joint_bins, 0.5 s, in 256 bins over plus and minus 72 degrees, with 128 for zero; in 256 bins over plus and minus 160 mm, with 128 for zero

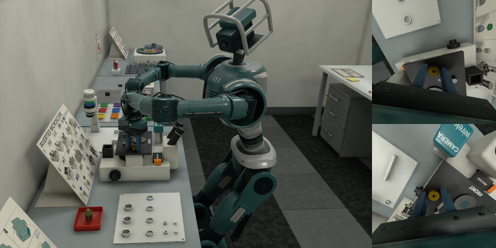R joints 83 30 -86 100 84 -91 -159, 453 -91 162, 1 1 -100, -75 67 0, 33. L joints 97 26 -104 97 96 -79 133, 453 78 162, -1 0 -100, 89 -45 -1, 33. Torso joints 381. Base. Camera 367 1456 847, -8 -92 -39, -100 8 3

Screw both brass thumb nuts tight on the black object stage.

128 128 128 128 128 128 127 35 128 128 128 128 128 128 129 35 128 128 128 128
